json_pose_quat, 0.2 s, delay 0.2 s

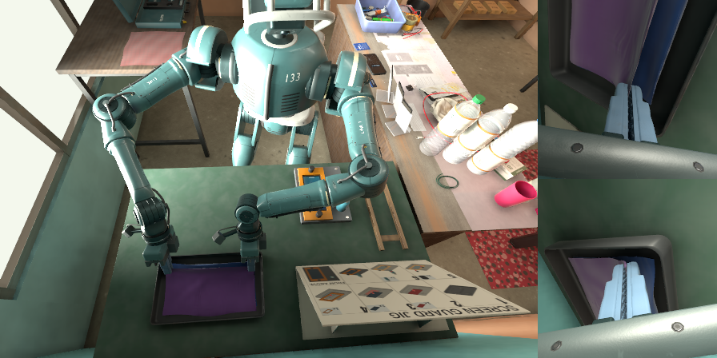R 638 -174 34, 49 16 -86, -82 -24 -52, 2. L 572 61 39, 50 16 -85, -81 -24 -53, 2. Base. Camera 692 115 798, -48 -8 -87, -23 97 4
{"right": {"position": [0.638, -0.174, 0.034], "rotation": [0.218, -0.773, 0.576, -0.155], "gripper": 0.002}, "left": {"position": [0.572, 0.061, 0.039], "rotation": [0.222, -0.772, 0.574, -0.161], "gripper": 0.002}, "base": [0.000, 0.000, 0.000]}

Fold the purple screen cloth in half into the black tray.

{"right": {"position": [0.629, -0.177, 0.033], "rotation": [0.217, -0.773, 0.576, -0.154], "gripper": 0.000}, "left": {"position": [0.564, 0.059, 0.037], "rotation": [0.222, -0.772, 0.574, -0.159], "gripper": 0.000}}
